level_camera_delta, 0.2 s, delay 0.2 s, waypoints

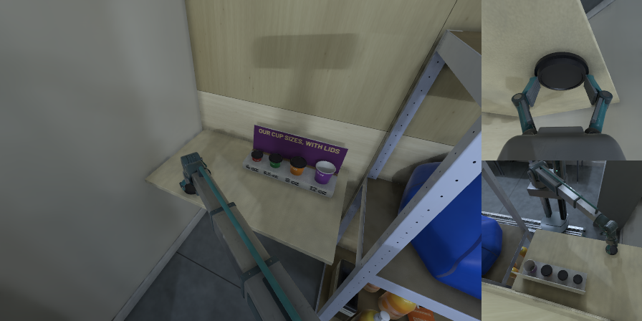R -238 764 712, -18 93 33, -88 0 -48, 78. Camera 783, 0 65 76, 100 0 0

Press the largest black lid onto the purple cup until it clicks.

R501491500501500501489
